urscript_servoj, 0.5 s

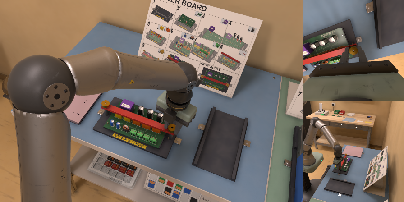R joints -29 21 -51 109 20 59 160, 481 -107 61, 0 0 -100, -20 -98 0, 27. Torso joints 410. Base. Camera -12 -209 760, 61 22 -76, 40 -91 6
servoj([-0.5015, 0.3745, -0.8983, 1.9063, 0.3434, 1.0213, 2.7947])
rq_move(193)
set_torso([0.410])
set_base([0.000, 0.000, 0.0000])

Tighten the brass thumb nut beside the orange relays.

servoj([-0.4938, 0.3722, -0.8874, 1.9042, 0.3384, 1.0210, 2.7598])
rq_move(158)
